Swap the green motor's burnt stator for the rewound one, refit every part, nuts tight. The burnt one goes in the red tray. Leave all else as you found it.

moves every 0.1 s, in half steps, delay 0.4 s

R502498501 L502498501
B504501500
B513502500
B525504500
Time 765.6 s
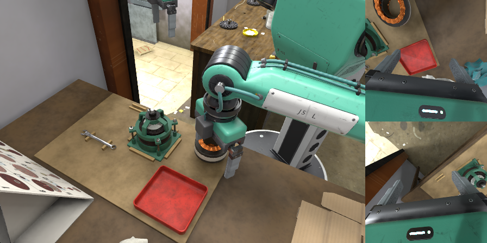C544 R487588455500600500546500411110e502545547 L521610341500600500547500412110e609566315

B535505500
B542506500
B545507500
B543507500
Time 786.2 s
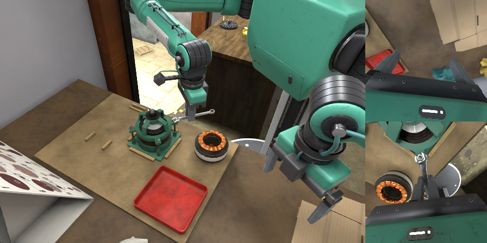C544 R509633396500600500468500595010e467570479 L555607316500600500547500412110e641571288

R448500576500466500500e491502598
R427508570500464500500e498506597
R417512552500464500500
R424508523500468500500
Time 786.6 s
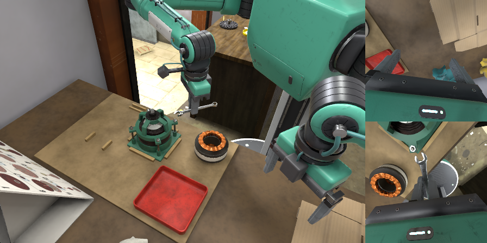C544 R511629404500600500461500592010e466568489 L555607316500600500547500412110e641571288

R440506498502476501500
R466502494502486501500
hold
hold
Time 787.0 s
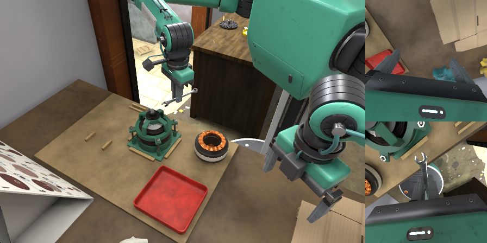C544 R494631417500600499438501578010e466570507 L555607316500600500547500412110e641571288

hold
R502498501
R499500498
R497502495498498499500
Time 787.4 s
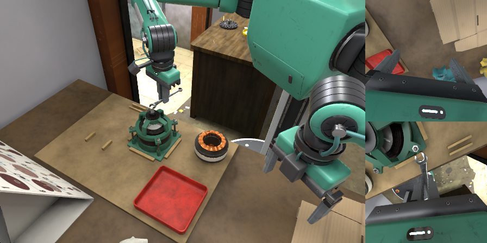C544 R488632416500600501431500572010e466570507 L555607316500600500547500412110e641571288

R497502495
R497502495
R495500494
R496500493
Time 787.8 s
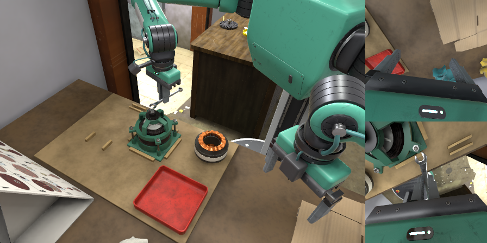C544 R488632416500600500431500572010e466571506 L555607316500600500547500412110e641571288

R496500493
R497498495
R499496498
hold
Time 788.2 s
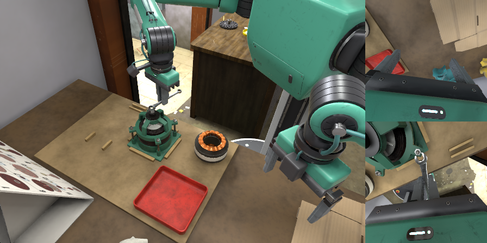C544 R487633414500600500431500572010e466571505 L555607316500600500547500412110e641571288

hold
R494500506500478500500
R485500514500454500500
R483498516500446500500e501496517
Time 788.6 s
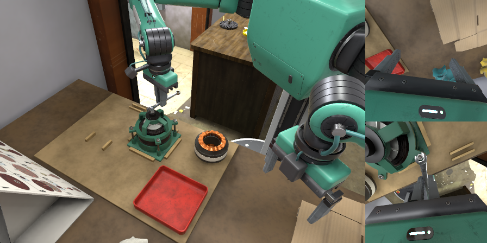C544 R486633413500600500431500572010e466571504 L555607316500600500547500412110e641571288

R481498515500444500500e502494515
R479498513500444500500
R481498509500450500500
R488498507500468500500
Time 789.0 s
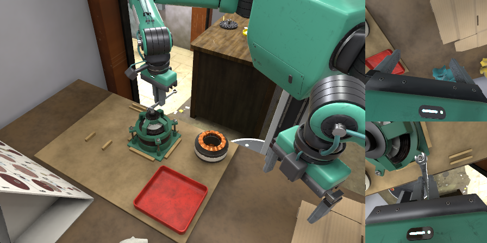C544 R484633414500600500417500556010e466571506 L555607316500600500547500412110e641571288

hold
hold
R503500503
R503498503
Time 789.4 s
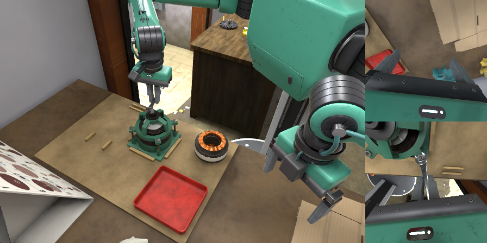C544 R479633416500600500402500521010e466571508 L555607316500600500547500412110e641572288

R503490509500502500500
R501480517500508500500
R486476519500522500500
R465480512500540500500
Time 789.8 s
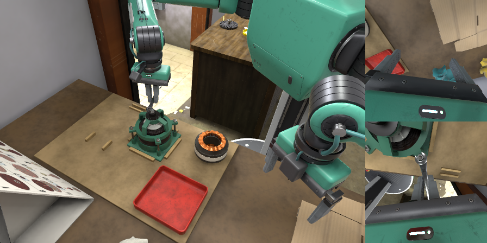C544 R479633416500600500402500519010e466571508 L555607316500600500547500412110e641572288

R437492493500564500500
R418506475499580502500e497500476
R416518460499588502500e495502455
R418522452499590502500
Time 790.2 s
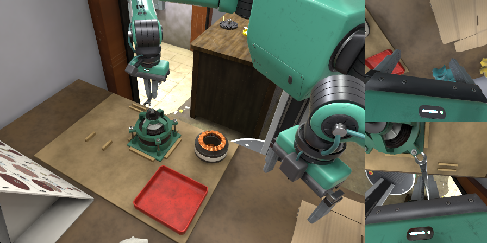C544 R476629419500600500407500536010e467570512 L555607316500600500547500412110e641572288

R421526449499590502500
R425528446499590502500
R430530441499590502500e500518423
R433532438499590502500e505516416
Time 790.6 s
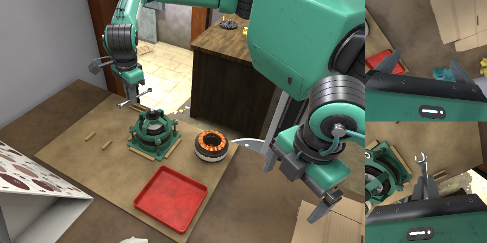C544 R457632411501600500447500585010e466571504 L555607316500600500547500412110e641572288

R441534434499588502500e509520409
R453534434501582504500e515524408
R475526446501562504500e516518427
R494522465502540507500
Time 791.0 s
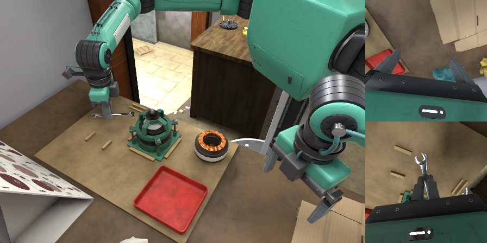C544 R441639398501600500514500599010e466575488 L555607316500600500547500412110e641572288

R503520484502520507500
R504520495503506505500
R500512500
R501504502500500500510
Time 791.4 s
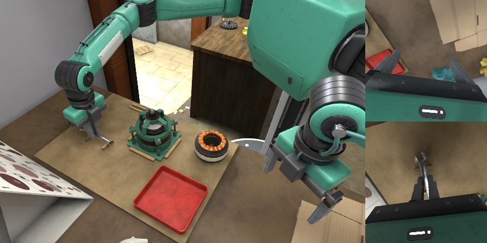C544 R434646386499600501558500581010e469578472 L555607316500600500547500412110e641571288

hold
hold
hold
hold
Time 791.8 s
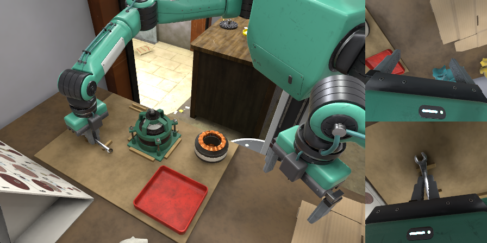C544 R435649385497600503561500579014e469580471 L555607316500600500547500412110e641571288

hold
R501482502497504497500
R504466501494514494500
R514462502495544496500
R525468501498574499500e497482503
R532470499500592500500e499480502
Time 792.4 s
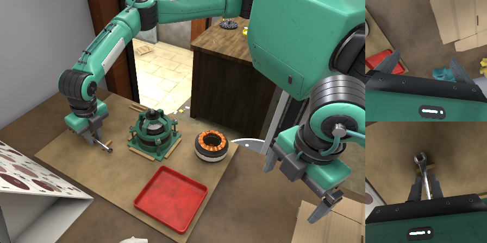C544 R435648385498600502562500579020e469580471 L555607316500600500547500412110e641571288

R534470500500598500500e499482502
R535472500500602500500e499486502
R537472503500602500497e499482502
R537474503500600500500e500484506
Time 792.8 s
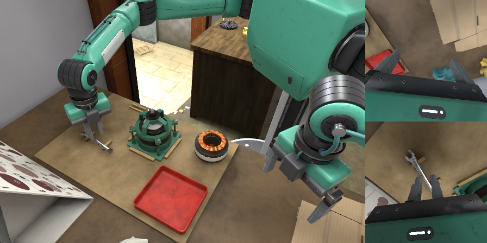C544 R439641385499600500592501540020e468576474 L555607316500600500547500412110e641572288

R537476501498600499500e499488502
R538476499498602499500e501484498
R537476501501600498500e502484501
R539474501501602498500e502484501
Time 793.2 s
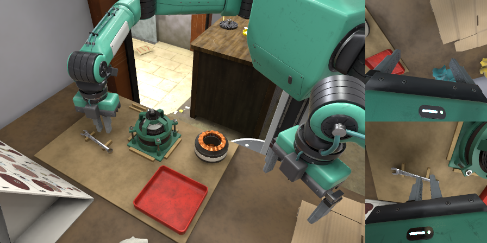C544 R447635385499600500593501465017e468571476 L555607316500600500547500412110e641571288

R539476501500602500500e502484501
R539478501500600500500e502480499
R540480500500600500500
R535488500500590500500
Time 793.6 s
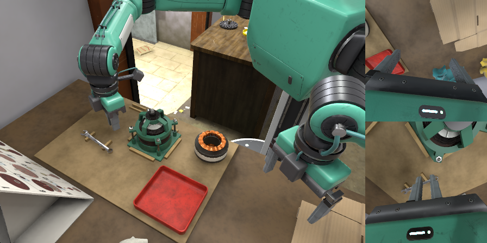C544 R455630384500600500542500409017e468567477 L555607316500600500547500412110e641572288

R529494500500574500500
R516496503500542500500
hold
hold
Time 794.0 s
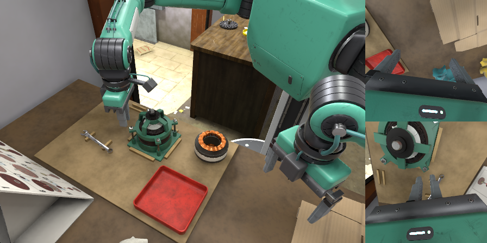C544 R464626384500600500470500404017e469563477 L555607316500600500547500412110e641572288

hold
R502514501
R502530501
R502530501e500514494
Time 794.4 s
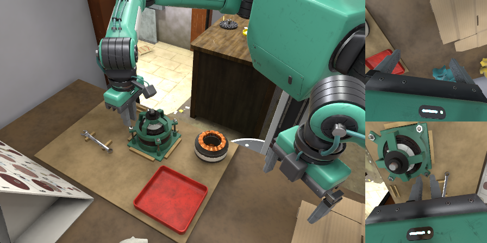C544 R466626384500600500453500412017e469563477 L555607316500600500547500412110e641572288

R501520502e501506498
R501508502
hold
hold
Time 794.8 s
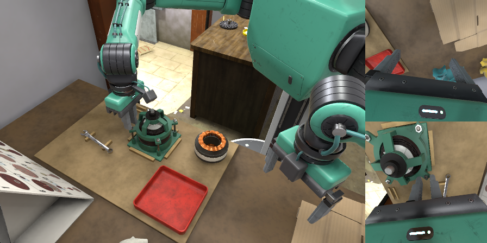C544 R466631383500600500453500412017e469565476 L555607316500600500547500412110e641572288

R501498502498500499491
hold
hold
hold
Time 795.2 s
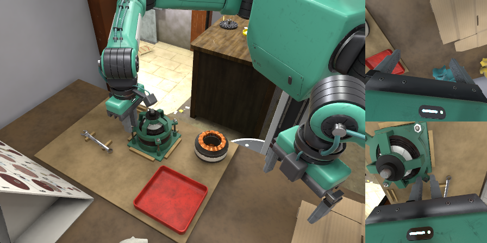C544 R466632383500600500453500412017e469566476 L555607316500600500547500412110e641572288

hold
hold
R499498502500454500500
R499498502500408500500e500510494
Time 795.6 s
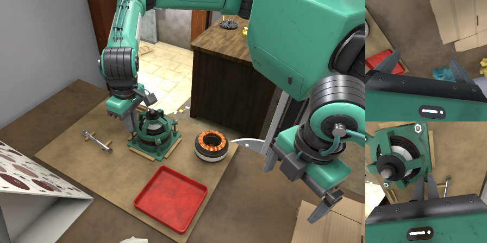C544 R466632383500600500453500412009e468566477 L555607316500600500547500412110e641572288

R499498502500392500500
R499498502500390500500e500508500
R499498502498390499500
R499498502498390499500e500504500
R499498502498390499500
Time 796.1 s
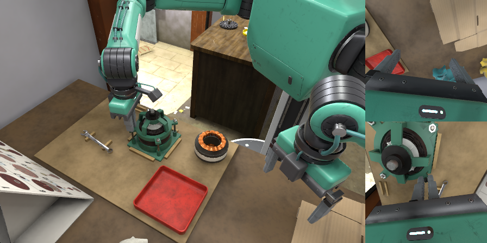C544 R466632383500600500496500400009e468567476 L555607316500600500547500412110e641572288

R500498500499390502500
R500498500499390502500e500510494
R500498500498390499500
R502498501498390499500e500504500
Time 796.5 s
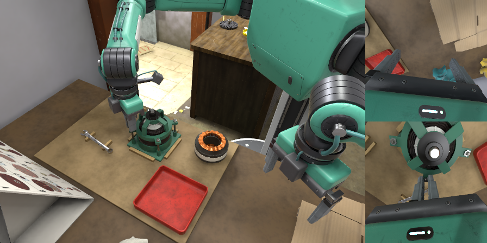C544 R466632383501600500571500430009e468568477 L555607316500600500547500412110e641572288

R502498501500388500500
R502498501500390500500
R502498501498390499500e500504500
R502498501498390499500
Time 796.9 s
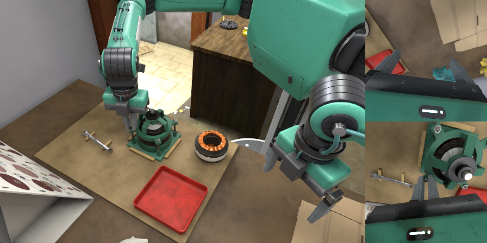C544 R466632383500600500600500506009e468570477 L555607316500600500547500412110e641572288

R502498501498390499500
R502498501500390500500e501504498
R502498501500392500500
R502498501499390498500
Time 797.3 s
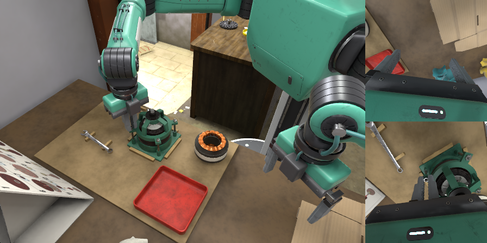C544 R466632383500600500570500571009e468570477 L555607316500600500547500412110e641572288

R502498501499390498500e500506500
R501498502498390499500
R501498502500392500500e501502498
R501498502500392500500
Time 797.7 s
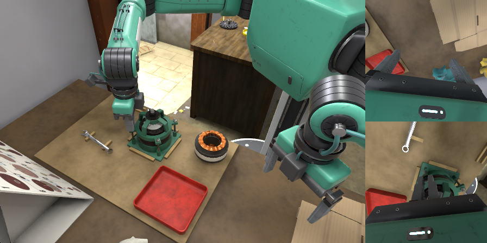C544 R466632383500600500484500599009e468572477 L555607316500600500547500412110e641572288

R501498502498400499500
R501498502498436499500
hold
hold
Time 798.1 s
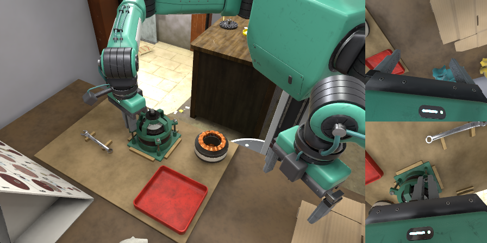C544 R466632383500600500422500562009e468572477 L555607316500600500547500412110e641572288

R501498502500500500500
hold
R501498502500502500508
R501498502500506500500e501494496
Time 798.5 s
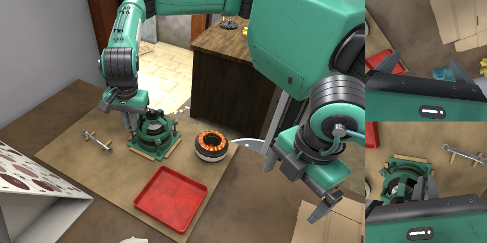C544 R466632383500600500402500518009e468573477 L555607316500600500547500412110e641571288

R501498502500518500500
R501498502500556500500
R501500502500592500500e501498496
R499500502500608500500
R501498502499612502500
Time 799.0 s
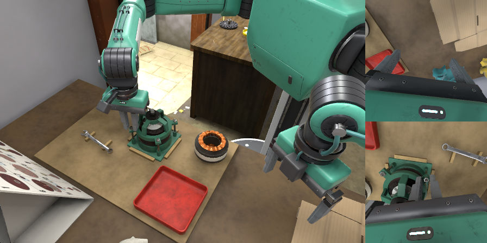C544 R466632383500600500403500524017e468572477 L555607316500600500547500412110e641571288

R501496502499612502500e501496498
R501498504500612500500
R501498504500612500500
R501500502500612500500e501496496
